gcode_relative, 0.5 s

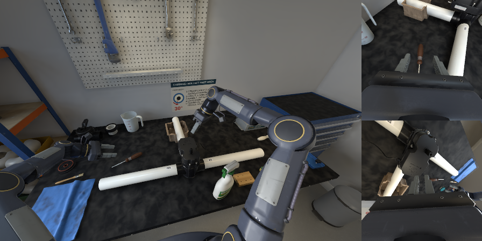R 540 -207 285, 1 42 -91, -64 70 32, 14. L 624 262 145, 27 -77 -57, -94 -33 0, 60. Base. Camera 59 -19 743, 77 -18 -61, -23 -97 0

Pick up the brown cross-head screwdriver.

T1 G91 G1 X-29.2 Y11.7 Z12.7 A4.6 B16.4 C-29.4 S14.1
T2 G91 G1 X0.1 Y0.4 Z-15.9
